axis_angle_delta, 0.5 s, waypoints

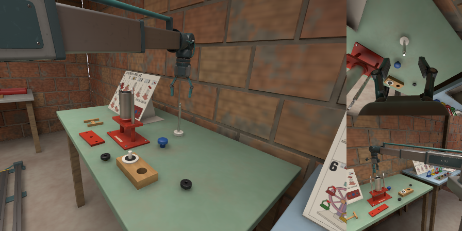R 797 -430 204, 0 0 -100, -18 -98 0, 70. Base. Camera 1 -374 353, 95 -3 -30, -2 -100 5

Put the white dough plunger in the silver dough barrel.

position: -0.1 0.0 -7.6; rotation: -0.38 -0.88 0.29 0.6; gripper: 3.6
base: 0.0 0.0 0.0
